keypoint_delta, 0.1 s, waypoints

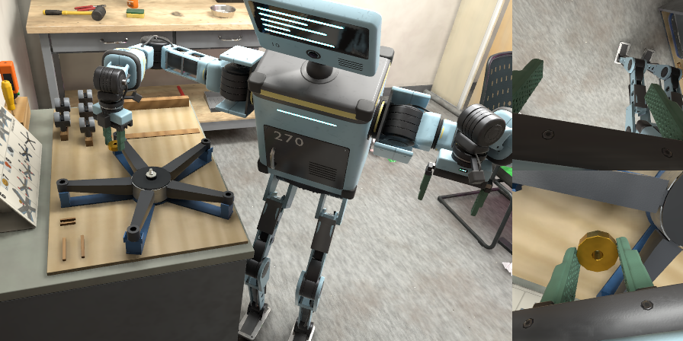R -354 795 1196, -1 100 -1, 86 1 -51, 40. L 512 655 848, 0 100 0, -93 0 37, 110. Base. Camera 930, 5 58 81, 100 -9 0

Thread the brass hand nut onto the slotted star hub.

R567485455533501471470500524 L500501500500500501500500501 B500500501
